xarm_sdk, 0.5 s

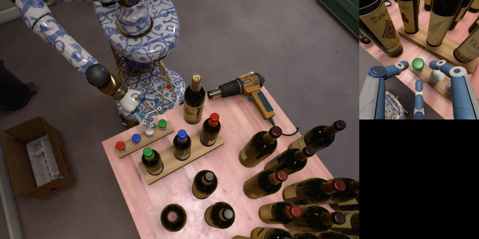R 496 -97 90, 58 47 -66, 28 -88 -38, 50, tips 0 -33 147, 29 17 147, -29 17 147. Base. Camera 864 -159 921, -36 16 -92, 43 90 -1
arm.set_servo_cartesian([496.0, -97.1, 89.9, -150.1, -40.1, -2.6])
arm.set_gripper_position(302)
arm.move_thumb(0.0, -33.5, 146.6)
arm.move_index(28.6, 16.7, 146.9)
arm.move_middle(-28.7, 16.5, 146.9)
base.move(0.0, 0.0, 0.0)

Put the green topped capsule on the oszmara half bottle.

arm.set_servo_cartesian([498.7, -95.1, 86.5, -149.6, -40.5, -3.4])
arm.set_gripper_position(305)
arm.move_thumb(0.0, -33.8, 146.9)
arm.move_index(29.0, 16.7, 147.0)
arm.move_middle(-29.0, 16.7, 147.0)
